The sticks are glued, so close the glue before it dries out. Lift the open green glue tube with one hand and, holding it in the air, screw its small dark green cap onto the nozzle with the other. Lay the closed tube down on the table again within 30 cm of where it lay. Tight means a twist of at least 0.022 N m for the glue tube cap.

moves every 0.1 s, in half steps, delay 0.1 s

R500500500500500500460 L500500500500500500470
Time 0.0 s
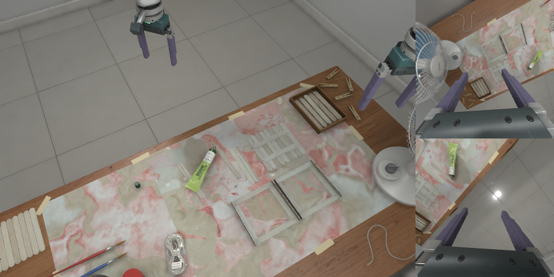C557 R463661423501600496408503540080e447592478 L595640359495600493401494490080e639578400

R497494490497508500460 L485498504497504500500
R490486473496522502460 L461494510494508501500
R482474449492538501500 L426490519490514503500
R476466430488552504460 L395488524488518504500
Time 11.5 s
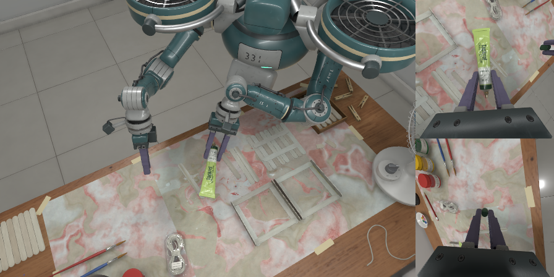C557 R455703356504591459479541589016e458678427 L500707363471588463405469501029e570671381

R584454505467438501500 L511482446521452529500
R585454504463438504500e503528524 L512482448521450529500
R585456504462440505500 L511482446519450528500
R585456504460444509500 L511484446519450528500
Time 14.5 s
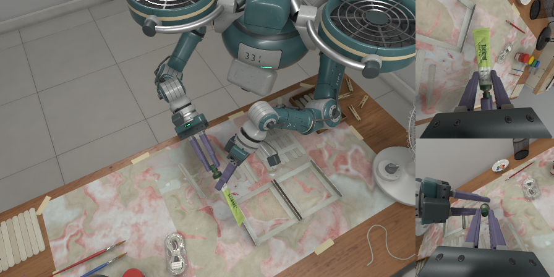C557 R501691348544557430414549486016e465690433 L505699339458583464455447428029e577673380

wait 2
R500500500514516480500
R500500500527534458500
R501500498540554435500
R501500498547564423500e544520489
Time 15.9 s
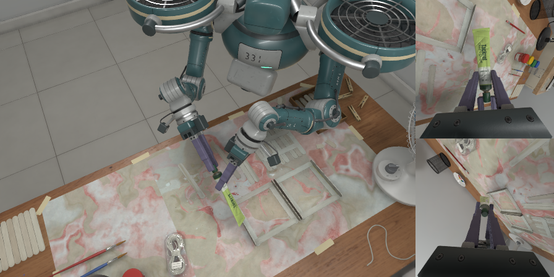C557 R501691348544557431555544571016e488696427 L505699339458583464455447428029e577673380

R500500500554570413500e519498494
R501500498554570413500e504498498
R500500497554570413500e497500500
R501500498554570413500e501500498
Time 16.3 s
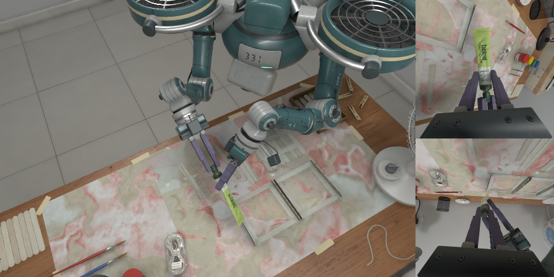C557 R501691348544557430590476537016e491696426 L505699339458583464455447428029e577673380

R500500500554570413500e500500500
R500500500554570413500e501500498
R501500498554572413500e500500500
R501500498555570414500e501500498
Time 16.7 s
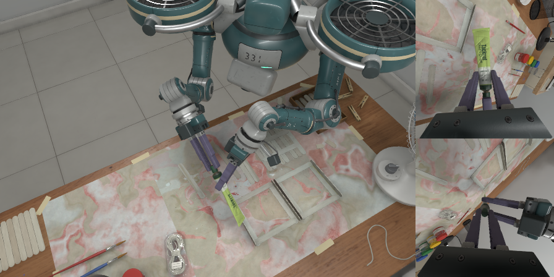C557 R501691348544557431563425479016e491696426 L505699339458583464455447428029e577674380

R501500498554570413500e500498500
R501500498554570413500e497500500
R500500500554572413500e499500502
R500500500554570413500e500500500
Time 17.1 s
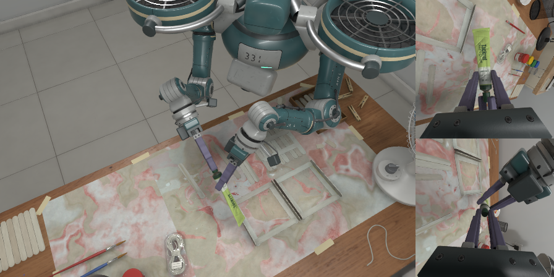C557 R501691348544557431494425434016e491695426 L505699339458583464455447428029e577673380

R501500498554572413500e503500500
R501502498552570415500e506500499
R501500498544560426500e506500499
R500500500537548440500e506500499
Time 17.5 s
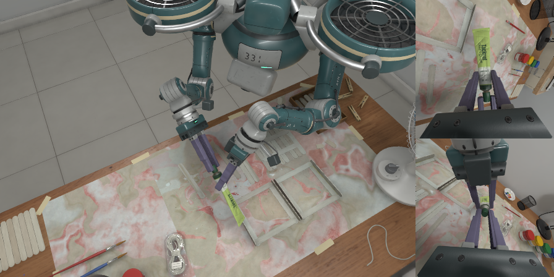C557 R501691348544557430429474434016e492695426 L505699339458583464455447428029e577673380

R500500500521528466500
hold
hold
R501500498500500500500
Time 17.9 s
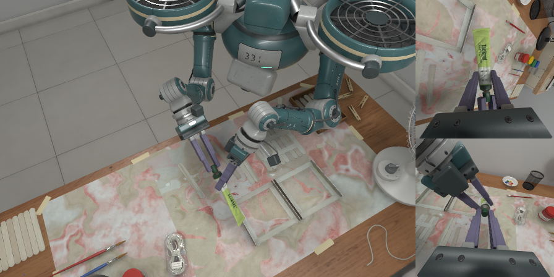C557 R501691348544557431416498446016e492695425 L505699339458583464455447428029e577673380

hold
hold
R500500500500500500507
hold
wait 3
